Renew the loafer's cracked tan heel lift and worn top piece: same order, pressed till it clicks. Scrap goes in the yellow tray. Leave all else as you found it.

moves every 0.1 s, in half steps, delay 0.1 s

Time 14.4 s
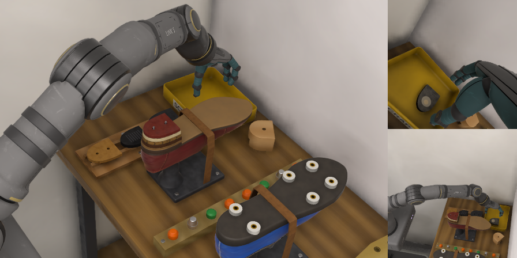C542 R519701506500600501580499560068t513499605i518579606m503579605e470629416

R433424421
R434428416e446418420
R439436408
R445444400
R453454391
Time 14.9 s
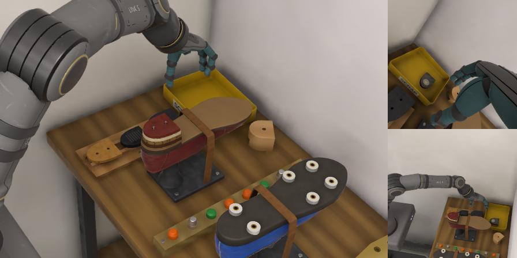C542 R505685488501600501580499560068t513499605i518579606m503579605e456611399

R459464385
R466472383
R473482387
R480496404
R487514431
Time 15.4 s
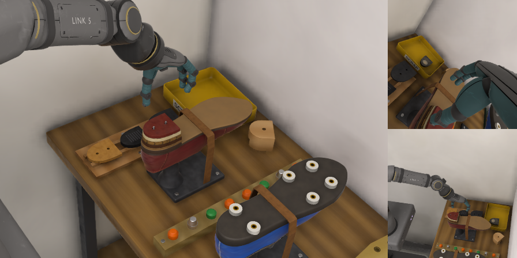C542 R496678463501600500580499560068t513499605i518579606m503579605e430603386

R494532459
R498544482
R502548494
R501544498
R502530501
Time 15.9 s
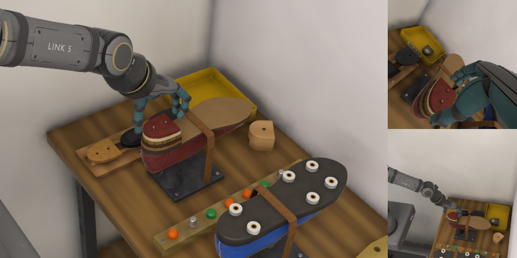C542 R495686456500600500580500560068t513499605i518579606m503579605e429603386

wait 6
R503500499
hold
hold
hold
Rt500505500i500496500m500495500
hold
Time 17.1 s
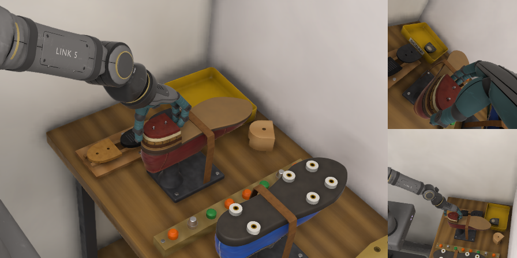C542 R495689456500600500580500560068t513499605i518579606m503579605e431603386

Ri500496500
Rt500505500i500496500m500495500
Rt500505500i500496500m500495500
Ri500496500m500495500
Rt500501500i500500499m500500499
Rt500509500i500496500m500498499
